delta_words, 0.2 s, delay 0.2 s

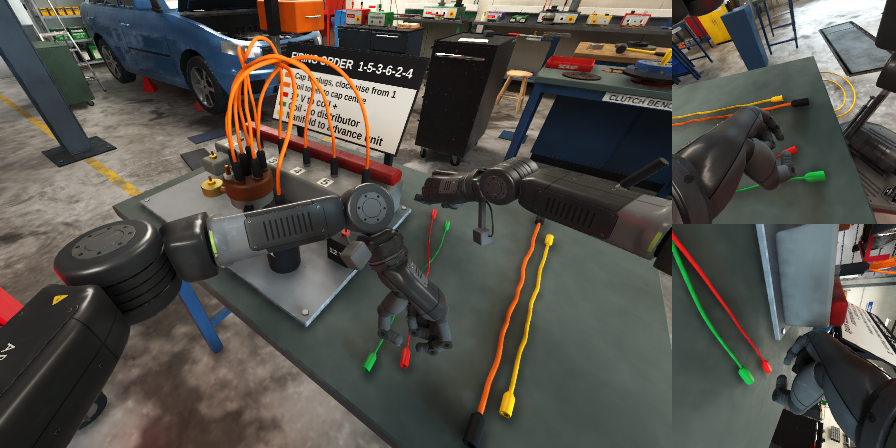R 253 412 571, 28 74 62, -93 3 38, 8, tips 17 30 107, 18 64 108, 6 44 74, -10 40 66, -21 39 59. L 107 417 205, -13 93 -35, -94 0 34, 9, tips 18 -30 106, 18 -64 108, 6 -43 74, -10 -41 66, -21 -39 59. Base. Head 0 30. Camera 448, 0 64 77, 100 0 0

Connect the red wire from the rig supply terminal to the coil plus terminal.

R right 1 down 23 cw 2 close 1t500501500i500499500m500500500r500500500l500500500 L right 1 down 22 away 1 tipnear 1 close 1t500499500i500500500m500500500r500500500l501500499 B500500500 E499501
